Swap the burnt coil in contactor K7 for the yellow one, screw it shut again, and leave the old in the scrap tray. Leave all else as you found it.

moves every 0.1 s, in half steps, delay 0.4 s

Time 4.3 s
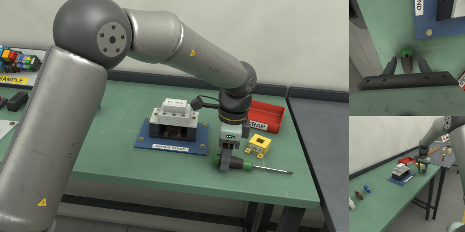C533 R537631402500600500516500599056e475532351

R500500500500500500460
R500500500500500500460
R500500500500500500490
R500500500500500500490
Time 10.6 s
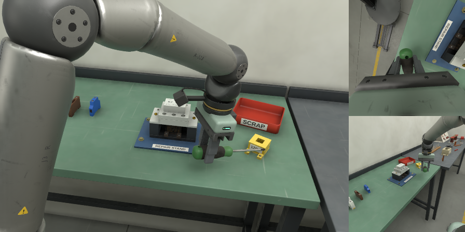C533 R521616390485599492453500588032e468524338

R471478484482430508500
R474476495489452503500
R488466513500476500500
R500452533510492498500
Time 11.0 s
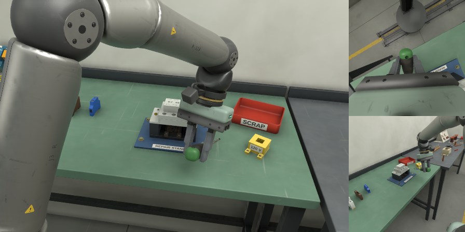C533 R514611385487594467407500537032e467524340

R508444548518500498500
R508442559524500498500
R511446567525502496500
R513450574527502495500
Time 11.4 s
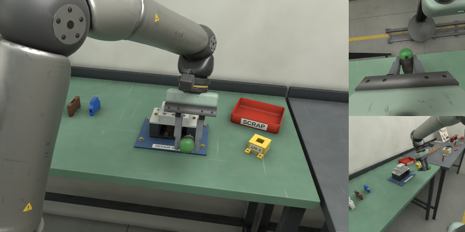C533 R511604387495593463401500515032e464523339

R513460580527500495500
R513466580525500496500
R513476580524500498500
R512484573522500496500
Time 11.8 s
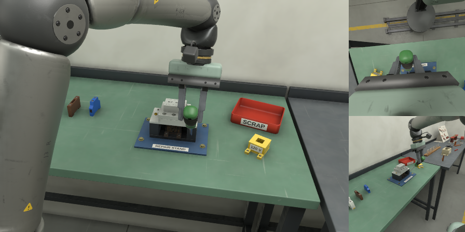C533 R513592401496597478401500515032e464523340

R510492560520500496500
R506496546515500498500
R504500528
R502500510507500498500
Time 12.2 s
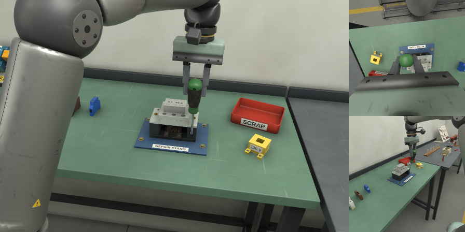C533 R516586417499600493401500514032e467526345

hold
hold
hold
R500486497504514498500
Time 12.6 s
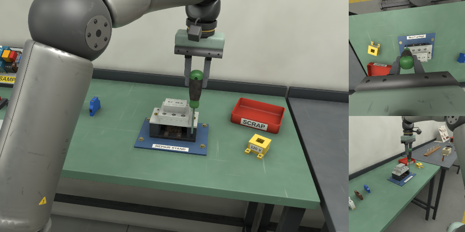C533 R516586423499600498401500514031e468528348

R500474492504532498500
R500462489503560500500
R500458492500586500500
R499460499499600501500
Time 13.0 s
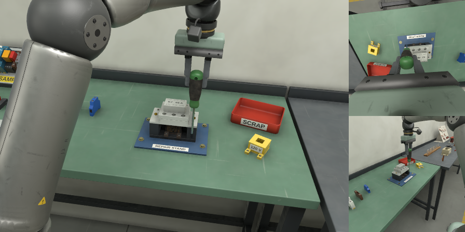C533 R516585423500600499402500518031e468527347

R500464503500604500500
R503470511500604500500
R505474518500604500500
R507482528499602501500
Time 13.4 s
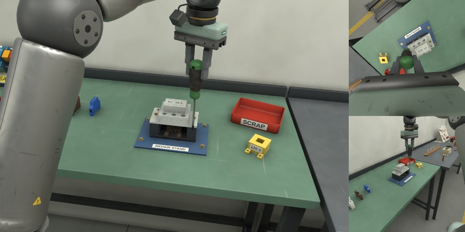C533 R516576422500600501428500570031e466527347

R507488534500602500500
R509496538500600500500
R507500536500594500500
R507510528500584500500
